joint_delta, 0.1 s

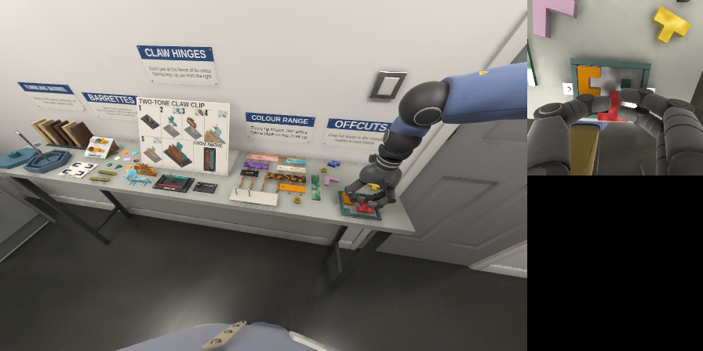R joints 129 48 -131 132 -67 11 -102, 575 -287 34, 0 -3 -100, -2 -100 2, 10, tips 0 -18 159, 15 15 160, -15 15 160. Torso joints 571. Base. Camera 136 7 541, 71 11 -69, 15 -99 0

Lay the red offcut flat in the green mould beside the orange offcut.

R483508519499487496494490t500503498i500497499m500498499 T501
